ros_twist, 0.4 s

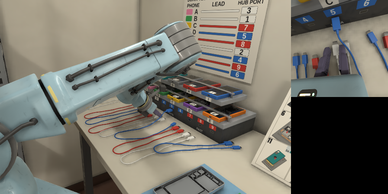R 682 -96 844, 61 -43 -67, -58 -82 -1, 21. Base. Camera -95 -330 1213, 88 33 -34, 37 -93 3

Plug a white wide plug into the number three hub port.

twist: {linear: {x: 0.000, y: 0.002, z: -0.022}, angular: {x: 0.00, y: 0.00, z: 0.00}}
gripper: {position: 0.021}
cmd_vel: {linear: {x: 0.000, y: 0.000}, angular: {z: 0.000}}
